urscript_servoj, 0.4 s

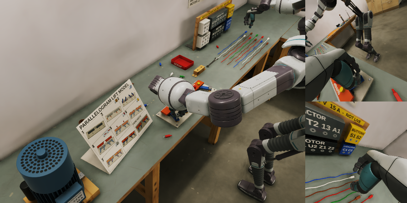R joints 111 88 -93 94 -122 56 -123, 663 -741 153, 0 0 -100, 77 -63 0, 38, tips 21 28 154, 34 87 154, 9 87 154. L joints 123 80 -116 99 124 -80 -111, 514 489 77, -1 0 -100, 49 87 0, 17, tips 21 -38 154, 34 -75 155, 9 -76 155. Torso joints 423. Base. Camera -41 1357 1085, 49 -56 -67, -76 -65 0
servoj([1.9312, 1.5428, -1.6183, 1.6353, -2.1267, 0.9691, -2.1443]) # right
rq_move(173) # right
set_thumb([0.021, 0.028, 0.154]) # right
set_index([0.034, 0.087, 0.154]) # right
set_middle([0.009, 0.087, 0.154]) # right
servoj([2.1523, 1.3999, -2.0231, 1.7248, 2.1712, -1.3900, -1.9290]) # left
rq_move(218) # left
set_thumb([0.021, -0.038, 0.154]) # left
set_index([0.034, -0.075, 0.155]) # left
set_middle([0.009, -0.076, 0.155]) # left
set_torso([0.423])
set_base([0.000, 0.000, 0.0000])

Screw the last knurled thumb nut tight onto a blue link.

servoj([1.9325, 1.5437, -1.6170, 1.6361, -2.1259, 0.9703, -2.1453]) # right
set_thumb([0.022, 0.028, 0.154]) # right
set_middle([0.009, 0.087, 0.155]) # right
servoj([2.1548, 1.3910, -2.0495, 1.7148, 2.1795, -1.3658, -1.9512]) # left
rq_move(250) # left
set_thumb([0.022, -0.051, 0.150]) # left
set_index([0.033, -0.070, 0.153]) # left
set_middle([0.008, -0.069, 0.152]) # left
set_torso([0.422])
set_base([0.000, 0.000, -0.0001])
